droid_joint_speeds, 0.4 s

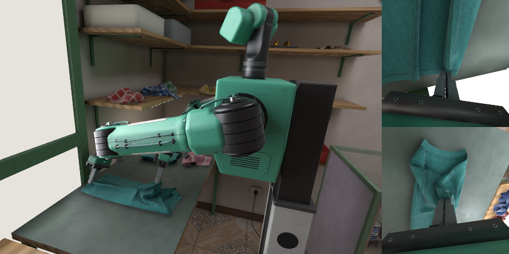R joints 67 41 -99 127 54 -55 77, 406 -35 887, 11 46 -88, -30 86 42, 2. L joints 74 -5 -102 47 -119 84 -126, 726 6 840, 22 39 -89, 4 91 41, 2. Torso joints 696. Base. Camera 56 732 1387, 25 -93 -28, -96 -28 5

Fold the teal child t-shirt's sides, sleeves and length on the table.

[0.01, 0.13, -0.23, -0.29, 0.58, 0.55, -1.03, 1.00, -0.08, -0.22, -0.11, -0.33, -0.06, 0.03, -0.09, 1.00, 0.003, 0.000, 0.000, 0.000]
